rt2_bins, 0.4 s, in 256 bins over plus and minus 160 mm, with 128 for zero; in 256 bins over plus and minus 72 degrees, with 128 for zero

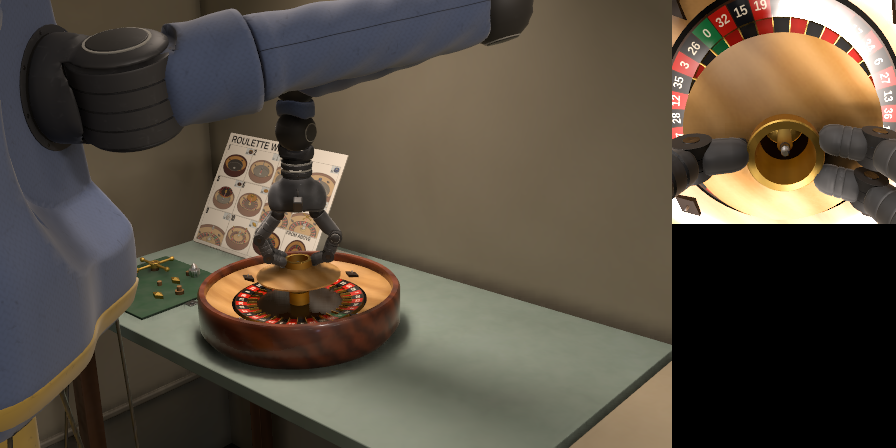R 594 -305 129, -2 2 -100, -22 97 2, 45, tips 0 -35 159, 15 32 160, -15 32 160. Base. Camera -903 -731 716, 93 22 -31, 22 -98 -3

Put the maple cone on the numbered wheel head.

0 128 128 102 128 128 128 205 128 128 128 128 128 128 128 128 128 128 128 128
